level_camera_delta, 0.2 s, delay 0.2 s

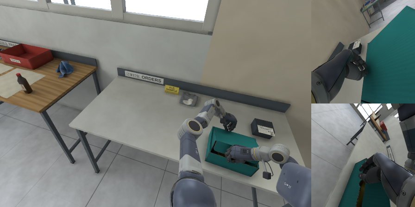R 437 787 441, -3 98 20, -92 -11 38, 3, tips 15 38 124, 21 56 126, 4 56 126, -12 57 122, -28 57 109. L 502 790 662, 18 98 -8, -98 18 -4, 3, tips 15 -38 124, 21 -56 126, 4 -56 125, -13 -56 122, -27 -59 109. Base. Camera 923, 2 66 75, 100 -4 0

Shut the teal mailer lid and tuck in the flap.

R500514498500501500501t500500500i500500500m500500500r500501500l495500501 L499508499500500501510t502510503i500500500m500500499r500500500l500500500 B500500500
